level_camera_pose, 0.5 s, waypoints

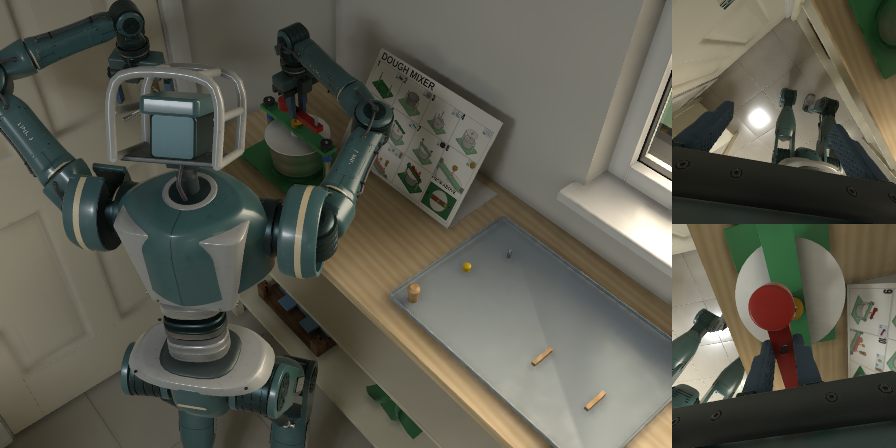R -106 1165 1498, 0 100 0, 75 0 66, 22. L -436 1026 1360, 0 100 0, 98 0 -17, 110. Base. Camera 2203, -1 73 69, 100 1 0
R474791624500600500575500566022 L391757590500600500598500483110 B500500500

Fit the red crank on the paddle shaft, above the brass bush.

R470793627500600500575500566000
